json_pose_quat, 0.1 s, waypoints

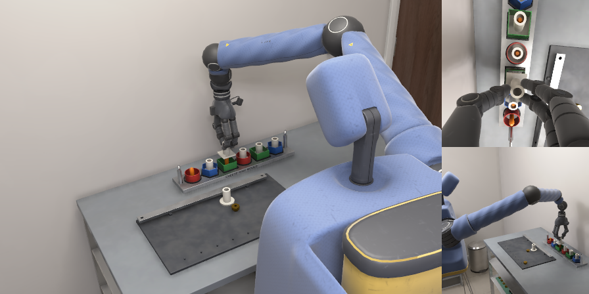R 925 -59 927, -4 0 -100, -99 -14 4, 16, tips 0 -20 177, 15 20 179, -15 18 178. Base. Camera -562 487 1822, 82 -29 -50, -36 -93 -6
{"arm": {"position": [0.925, -0.059, 0.927], "rotation": [0.013, 0.756, -0.654, -0.018], "gripper": 0.016, "thumb": [0.000, -0.020, 0.177], "index": [0.015, 0.020, 0.179], "middle": [-0.015, 0.018, 0.178]}, "base": [0.000, 0.000, 0.000]}

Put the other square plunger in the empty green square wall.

{"arm": {"position": [0.925, -0.058, 0.926], "rotation": [0.013, 0.756, -0.654, -0.017], "gripper": 0.001, "thumb": [0.000, -0.012, 0.175], "index": [0.015, 0.012, 0.177], "middle": [-0.015, 0.013, 0.176]}, "base": [0.000, 0.001, 0.000]}
